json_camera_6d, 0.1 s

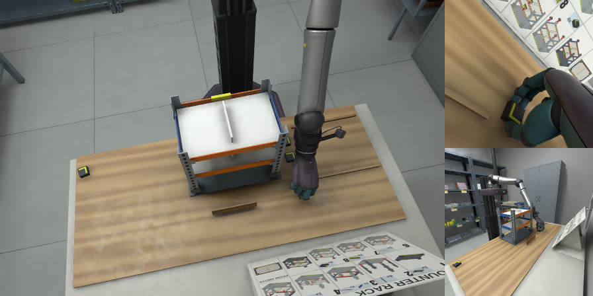R 247 123 1017, -12 50 86, 15 87 -48, 27, tips 15 24 124, 24 66 126, 6 66 125, -10 40 64, -21 39 58. Base. Camera 992, -5 -47 -88
{"arm": {"position": [0.247, 0.123, 1.017], "rotation": [0.981, -0.077, 0.177, 0.154, 0.865, -0.477], "gripper": 0.027, "thumb": [0.015, 0.024, 0.124], "index": [0.024, 0.066, 0.126], "middle": [0.006, 0.066, 0.125], "ring": [-0.010, 0.040, 0.064], "little": [-0.021, 0.039, 0.058]}, "base": [0.000, 0.000, 0.000]}

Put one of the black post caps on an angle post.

{"arm": {"position": [0.246, 0.120, 1.013], "rotation": [0.981, -0.078, 0.178, 0.155, 0.867, -0.475], "gripper": 0.012, "thumb": [0.016, 0.038, 0.121], "index": [0.023, 0.057, 0.124], "middle": [0.006, 0.058, 0.123], "ring": [-0.010, 0.040, 0.061], "little": [-0.020, 0.039, 0.055]}, "base": [0.000, 0.000, 0.000]}
